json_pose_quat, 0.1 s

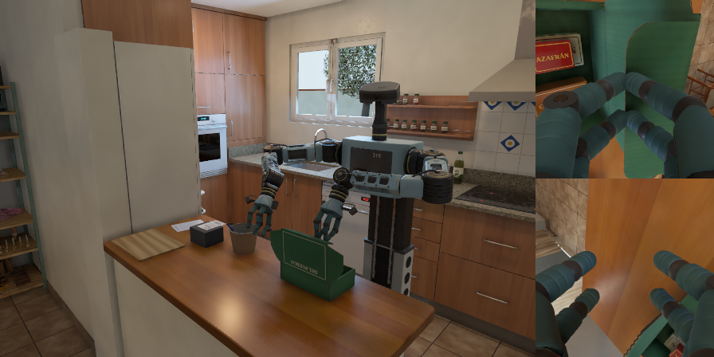R 614 -171 1129, 63 22 -74, -70 -24 -67, 45, tips 18 -30 132, 19 31 131, -19 31 131, -19 -31 131. L 515 64 1142, 56 1 -83, 83 2 56, 0, tips 19 6 131, 19 -4 131, -19 -3 131, -19 7 131. Base. Camera 1469 779 1627, -68 -70 -23, -72 69 -1
{"right": {"position": [0.614, -0.171, 1.129], "rotation": [0.293, -0.760, 0.542, -0.208], "gripper": 0.045, "thumb": [0.018, -0.030, 0.132], "index": [0.019, 0.031, 0.131], "middle": [-0.019, 0.031, 0.131], "ring": [-0.019, -0.031, 0.131]}, "left": {"position": [0.515, 0.064, 1.142], "rotation": [0.203, 0.668, 0.685, 0.208], "gripper": 0.000, "thumb": [0.019, 0.006, 0.131], "index": [0.019, -0.004, 0.131], "middle": [-0.019, -0.003, 0.131], "ring": [-0.019, 0.007, 0.131]}, "base": [0.000, 0.000, 0.000]}

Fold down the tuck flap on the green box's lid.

{"right": {"position": [0.615, -0.171, 1.128], "thumb": [0.018, -0.030, 0.131], "index": [0.019, 0.030, 0.131], "middle": [-0.019, 0.030, 0.131]}, "left": {"position": [0.532, 0.065, 1.120], "rotation": [0.242, 0.655, 0.671, 0.249], "thumb": [0.019, -0.001, 0.128], "index": [0.019, 0.008, 0.125], "middle": [-0.019, 0.008, 0.125], "ring": [-0.019, -0.004, 0.126]}}
